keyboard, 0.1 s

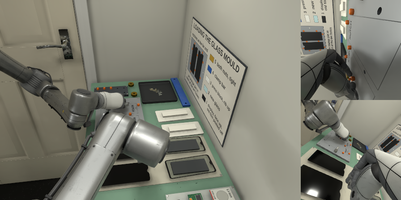R -10 519 444, 0 99 12, 2 -12 99, 0, tips 22 47 87, 19 51 134, 7 47 80, -11 44 72. L -135 603 799, -7 62 78, -99 4 -11, 6, tips 17 -34 122, 18 -68 124, 7 -47 80, -11 -44 72. Base. Camera 611, 1 58 81, 100 -2 0

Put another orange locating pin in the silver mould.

L> x6 thumb 1 -1 0 index 1 1 0
